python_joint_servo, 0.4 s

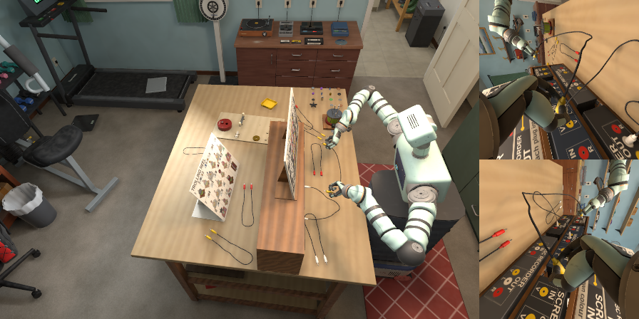R joints 73 88 -45 135 90 -49 -15, 510 -160 207, 69 0 -72, 1 100 0, 3, tips 14 28 90, 15 48 91, 5 38 53. L joints 83 91 -57 136 88 -44 -15, 509 158 205, 69 0 -72, 0 100 1, 2, tips 15 -28 90, 16 -48 92, 5 -38 53. Torso joints 173. Base. Camera 759 1005 1413, 14 -64 -76, -99 -14 -6
right.servo_j([1.276, 1.540, -0.794, 2.360, 1.573, -0.848, -0.268])
right.gripper.move(0.003)
right.move_thumb(0.014, 0.028, 0.090)
right.move_index(0.015, 0.048, 0.091)
right.move_middle(0.005, 0.038, 0.053)
left.servo_j([1.442, 1.583, -0.998, 2.369, 1.538, -0.761, -0.265])
left.gripper.move(0.002)
left.move_thumb(0.015, -0.028, 0.090)
left.move_index(0.016, -0.048, 0.092)
left.move_middle(0.005, -0.038, 0.053)
torso.move(0.173)
base.move(0.000, 0.000, 0.000)

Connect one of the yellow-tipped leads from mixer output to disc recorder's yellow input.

right.servo_j([1.278, 1.583, -0.774, 2.413, 1.570, -0.841, -0.236])
right.gripper.move(0.000)
right.move_thumb(0.014, 0.033, 0.088)
right.move_index(0.016, 0.043, 0.088)
left.servo_j([1.452, 1.619, -0.982, 2.422, 1.531, -0.766, -0.226])
left.gripper.move(0.000)
left.move_thumb(0.015, -0.032, 0.088)
left.move_index(0.017, -0.044, 0.090)
left.move_middle(0.005, -0.037, 0.053)
base.move(0.036, 0.009, -0.002)
